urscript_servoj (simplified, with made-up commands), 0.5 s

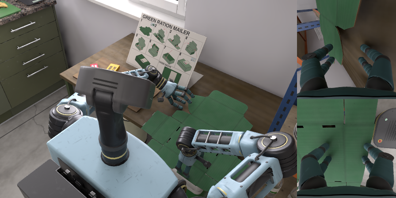R joints 102 20 -122 117 -111 62 105, 407 -42 868, 28 0 -96, -96 3 -28, 81, tips 19 -48 132, 19 49 131, -19 49 131, -19 -48 131. L joints 71 31 -86 40 -31 58 76, 662 155 912, 28 -82 -50, 5 53 -85, 63, tips 19 40 131, 19 -40 131, -19 -39 131, -19 40 131. Torso joints 705. Base. Camera -209 -310 1815, 58 46 -68, 63 -77 1
right: servoj([1.7861, 0.3424, -2.1374, 2.0381, -1.9299, 1.0904, 1.8357])
right: rq_move(71)
right: set_thumb([0.019, -0.048, 0.132])
right: set_index([0.019, 0.049, 0.131])
right: set_middle([-0.019, 0.049, 0.131])
right: set_ring([-0.019, -0.048, 0.131])
left: servoj([1.2365, 0.5417, -1.5046, 0.6962, -0.5465, 1.0079, 1.3258])
left: rq_move(110)
left: set_thumb([0.019, 0.040, 0.131])
left: set_index([0.019, -0.040, 0.131])
left: set_middle([-0.019, -0.039, 0.131])
left: set_ring([-0.019, 0.040, 0.131])
set_torso([0.705])
set_base([0.000, 0.000, 0.0000])

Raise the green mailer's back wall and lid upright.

right: servoj([1.7870, 0.3465, -2.1309, 2.0254, -1.8960, 1.0899, 1.8036])
right: rq_move(70)
right: set_thumb([0.019, -0.048, 0.131])
right: set_ring([-0.019, -0.049, 0.131])
left: servoj([1.2440, 0.4979, -1.5338, 0.8164, -0.5805, 0.8624, 1.4207])
left: set_middle([-0.019, -0.040, 0.131])
set_base([0.000, 0.000, 0.0004])
